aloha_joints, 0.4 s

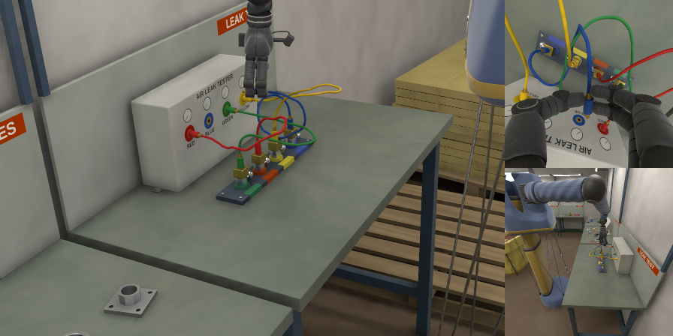R joints 94 47 -113 114 -69 -10 56, 684 -259 222, 8 1 -100, -16 99 -1, 7, tips 0 -17 158, 15 11 160, -15 16 160. Torso joints 929. Base. Camera 141 1365 852, 30 -85 -44, -95 -30 -7
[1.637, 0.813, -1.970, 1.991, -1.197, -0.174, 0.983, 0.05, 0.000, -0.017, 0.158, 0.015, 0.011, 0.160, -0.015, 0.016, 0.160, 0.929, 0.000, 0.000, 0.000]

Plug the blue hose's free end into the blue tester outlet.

[1.567, 0.720, -1.944, 1.813, -1.196, -0.185, 1.263, 0.00, 0.000, -0.006, 0.152, 0.015, 0.001, 0.155, -0.015, 0.006, 0.155, 0.932, 0.000, 0.000, 0.000]
